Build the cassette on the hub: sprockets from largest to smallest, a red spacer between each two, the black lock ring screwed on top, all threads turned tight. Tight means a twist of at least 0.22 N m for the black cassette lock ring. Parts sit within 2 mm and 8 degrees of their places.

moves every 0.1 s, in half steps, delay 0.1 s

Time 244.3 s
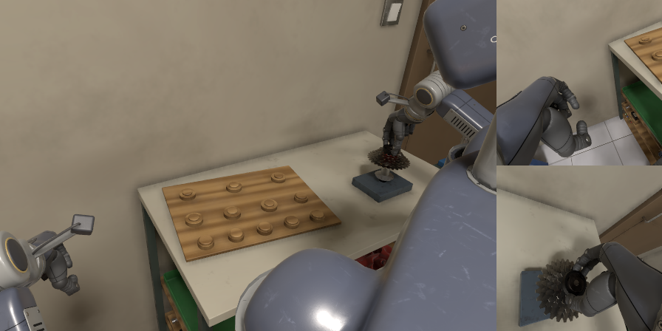C530 R606613475499600500506500600039t515519624i524573625m506573625r490542556l478541551e657594399 L428620356521594526554511416012t517472607i518435608m506456574r490460566l479461560e462627271

R499502498500510500500
R499502498500520500500
R499502498500524500500i498487497r500501500
R499502498500522500500e495486513
R502502499500514500500t511526493
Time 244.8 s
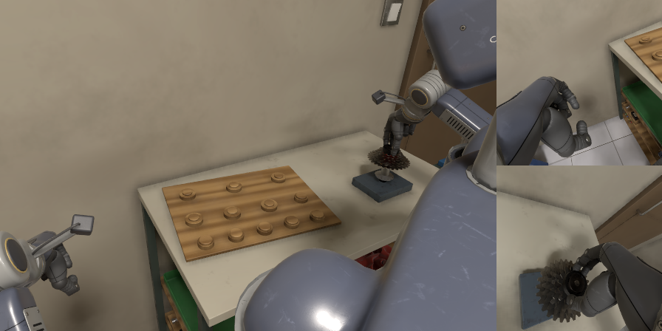C530 R606613475499600500517500599039t512519624i524573625m506574625r490543556l478541551e656593401 L428621356521594526554511416012t517472607i518435608m506456574r490460566l479461560e462627271

R502502499
hold
hold
R505502497t504530491i497486497m500484495
R507502497499504498500t504536487i497483495m500481493
R507502497499508498500t503537487i497482495
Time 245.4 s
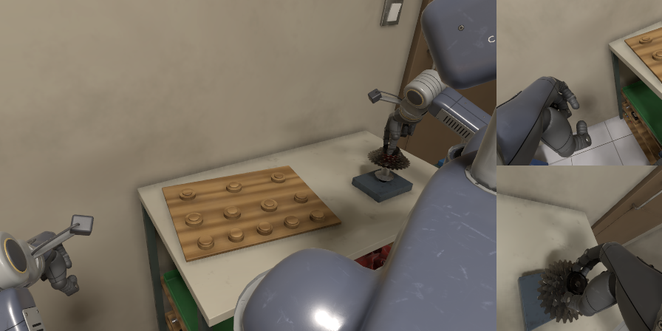C530 R605613475499600500522500598037t520520624i524571625m506574625r490543556l478541551e656592401 L428621356521594526554511416012t517472607i518435608m506456574r490460566l479461560e462627271

R509500496500512500500
R511500495500516500500
R511502495500518500500t503535487i497483495
R509502496499520498500t502533489i497484496m499482494
R509500496499518498500t500529491i497485496m499484495
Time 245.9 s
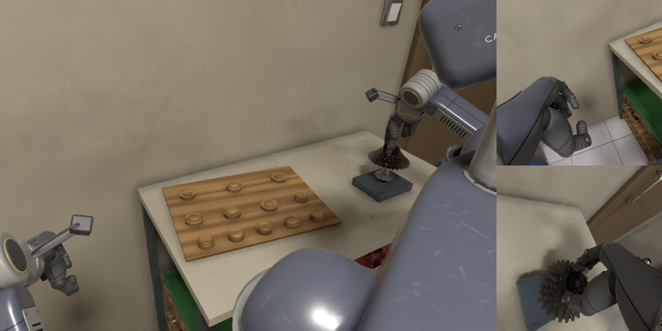C530 R605613475499600501531500595037t521521624i525572625m507574625r490543556l478541551e655591403 L428621356521594526554511416012t517472607i518435608m506456574r490460566l479461560e462627271

R509500496498516501500
R511502495498512501500t502528492i497486497m499484495
R511502495499508498500
hold
hold
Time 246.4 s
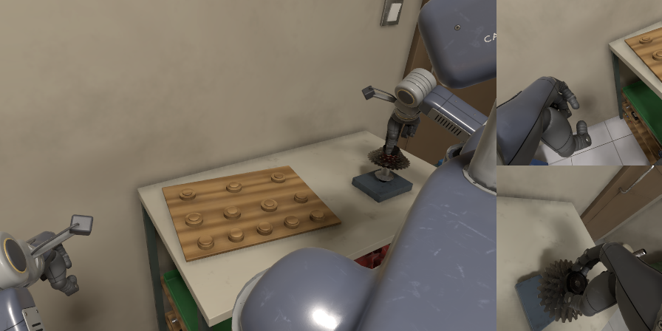C530 R605613475499600500540500591038t518521624i525572625m506574625r490543556l478541551e654591405 L428621356521594526554511416012t517472607i518435608m506456574r490460566l479461560e462627271

R504500498500500500500
hold
hold
hold
R501500497500500500500t501528492m500485495
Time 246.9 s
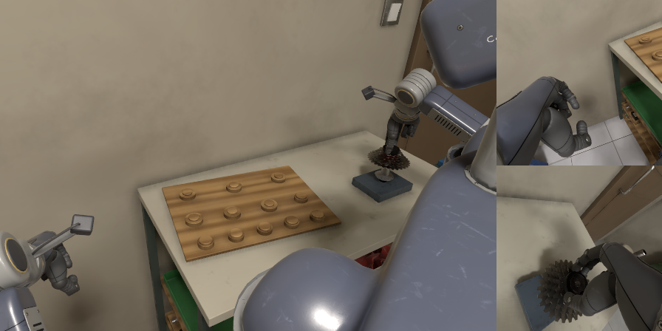C530 R605613475499600501540500592037t519521624i524571625m506574625r490543556l478541551e654591405 L428621356521594526554511416012t517472607i518435608m506456574r490460566l479461560e462627271

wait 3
R501500497
hold
Rt500527492i498487497
hold
Rt499522494i498490497m500488496
Rt500509499i499496499m500495499
Rt500499500i500501500m500501500
Rt500498500i500502500m500502500
Rt500497500i500503500m500503500
